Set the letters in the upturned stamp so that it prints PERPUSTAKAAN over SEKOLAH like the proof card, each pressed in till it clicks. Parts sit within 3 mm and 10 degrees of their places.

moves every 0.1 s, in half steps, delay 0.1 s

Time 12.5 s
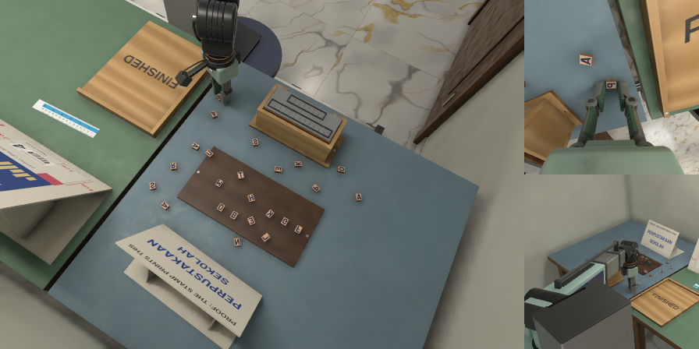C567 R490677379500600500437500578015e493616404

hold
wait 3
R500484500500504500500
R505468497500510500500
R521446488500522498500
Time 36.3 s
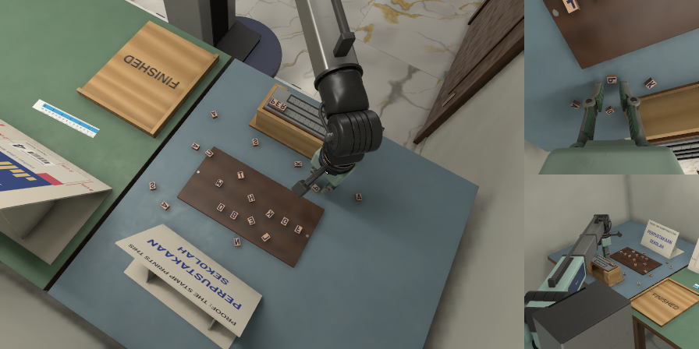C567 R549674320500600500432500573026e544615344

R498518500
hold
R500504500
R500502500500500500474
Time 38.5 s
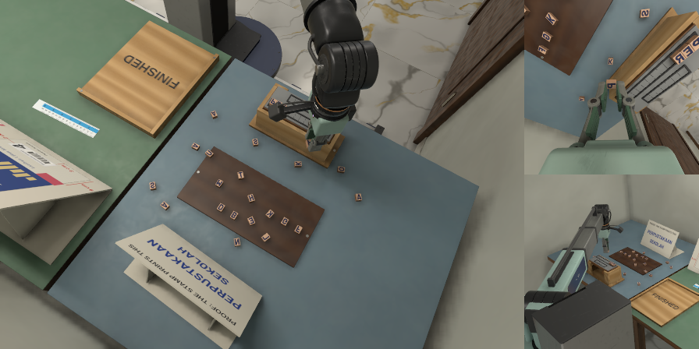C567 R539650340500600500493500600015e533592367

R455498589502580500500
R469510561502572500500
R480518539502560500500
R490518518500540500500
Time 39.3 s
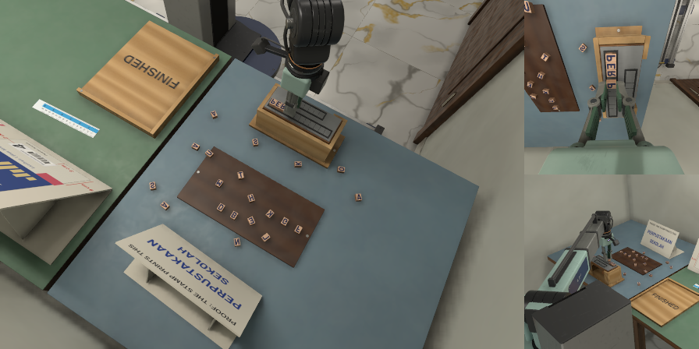C567 R531651355500600500550500587015e527594380

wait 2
R502506502
R500512502
R500518502
R498520502
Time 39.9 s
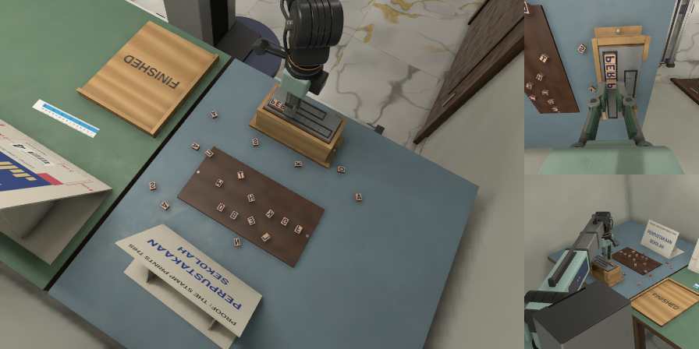C567 R531653356500600500550500587015e527596380

R498522502
R498522500
R500518500
hold
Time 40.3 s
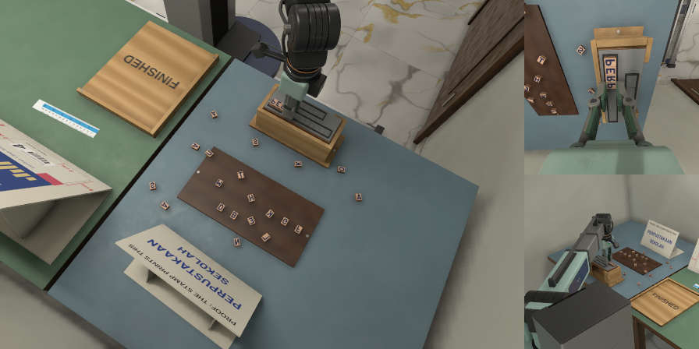C567 R530655356500600500550500587015e527598380

R500508500
R500498500
hold
R500496500
hold
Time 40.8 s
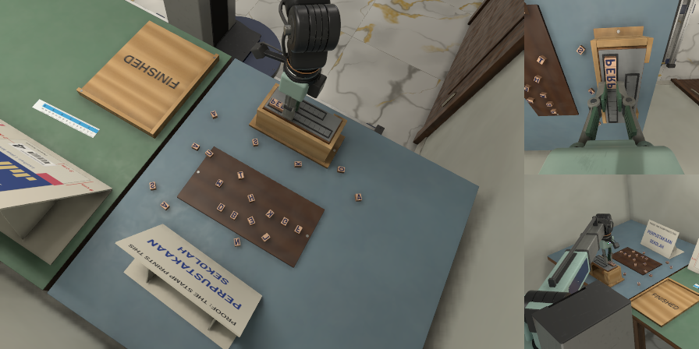C567 R530655356500600500550500587015e527597380

hold
R500498500
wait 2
R500500500500500500510
R500502500500500500507
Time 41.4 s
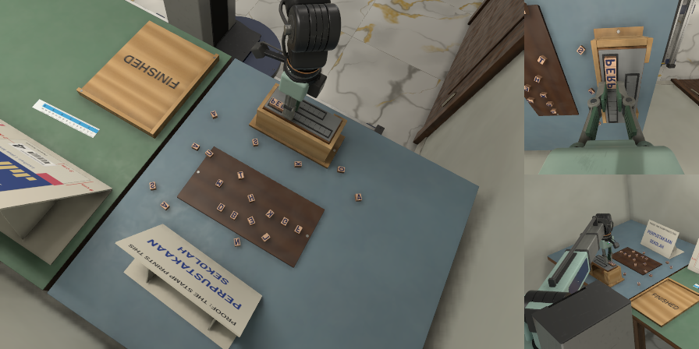C567 R530655356500600500550500587015e527597380

hold
hold
hold
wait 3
R500486500
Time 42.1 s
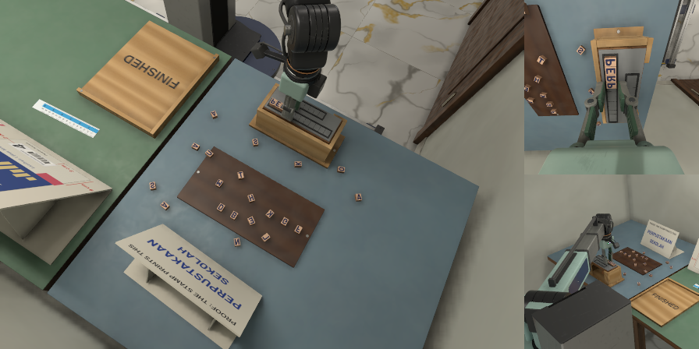C567 R530655356500600500550500587022e527597380

R494472499500502500504
R472466488500514500500
R448472477500528500500
R429488469500550500500
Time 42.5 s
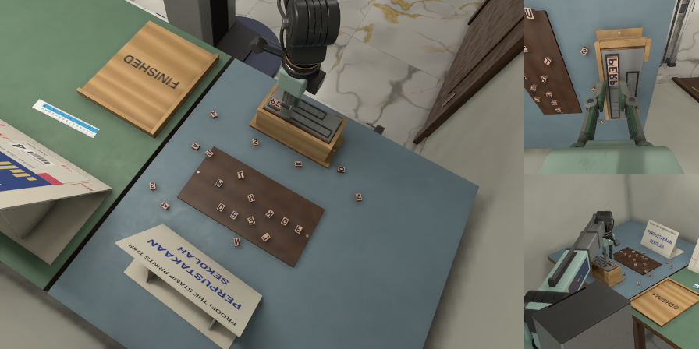C567 R527650354500600500555500583026e524593379

R420504465500566500500
R418516464500578500500
R416524464500582500500
R418530464500582500500
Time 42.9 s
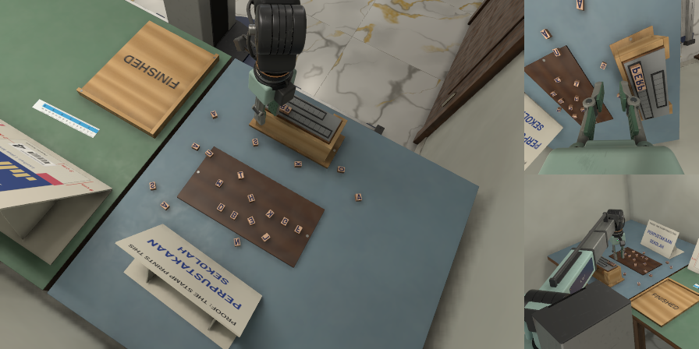C567 R513652348500600500584500554026e512595373

R418532464500582500500
R420534465500582500500
R421538465500582500500
R423542467500582502500
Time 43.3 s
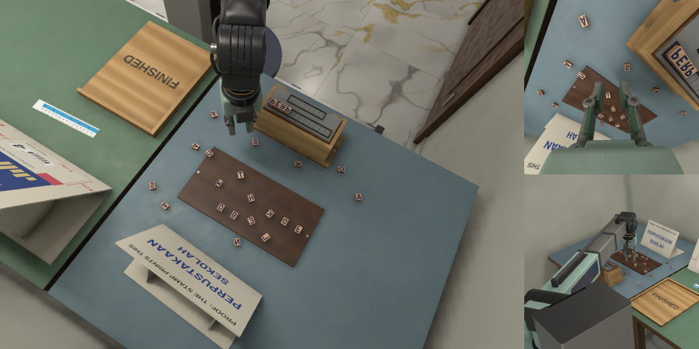C567 R500658342501600500600499509026e500600367

R425546468500582502500
R430548471500582502500
R438550473500580500500
R455546480500572500500
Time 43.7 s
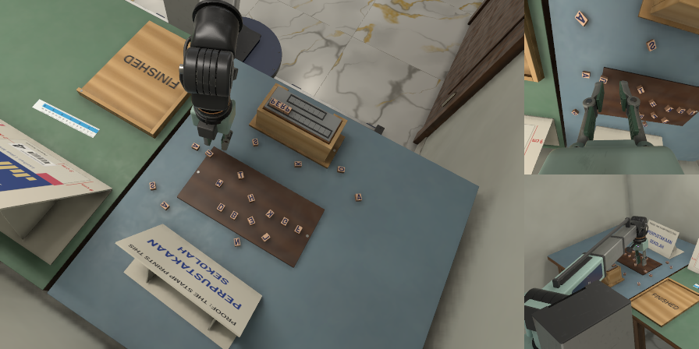C567 R488666337500600500593500463026e490607362

R472538488500560500500
R487528495500542500500
R494518499500524500500
hold
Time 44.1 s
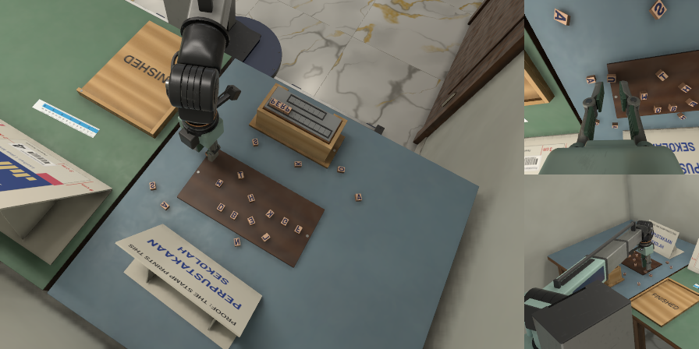C567 R484671336500600500579500438026e487612361

R500502500500504500500
hold
hold
hold
R502514500
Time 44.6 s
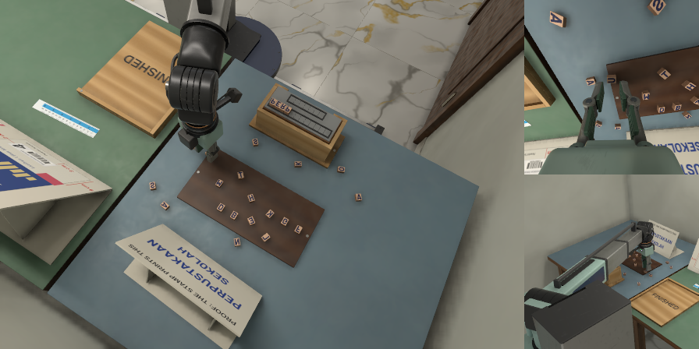C567 R484671336500600500578500437026e486612361

R502524500
R502526500500502500500
R500518500
R500510500
